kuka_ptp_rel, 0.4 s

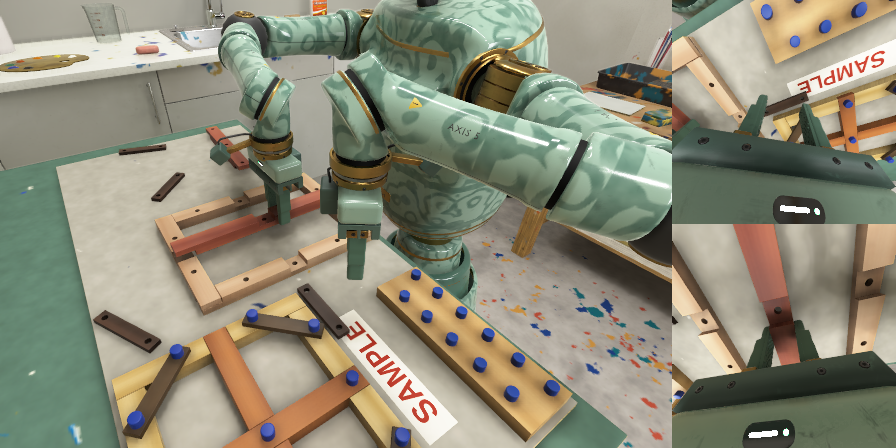R joints 107 -4 -96 87 -115 101 47, 430 94 45, -1 0 -100, 22 -98 0, 29. L joints 115 77 -91 131 140 -119 72, 382 321 110, 0 0 -100, 40 92 0, 46. Torso joints 241. Base. Camera 555 671 454, -31 -74 -60, -93 37 1

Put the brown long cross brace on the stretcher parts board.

R: PTP_REL {A1 -0.62, A2 0.14, A3 -0.76, A4 0.88, A5 -1.30, A6 -0.97, A7 1.31}
R: GRIP(1.1)
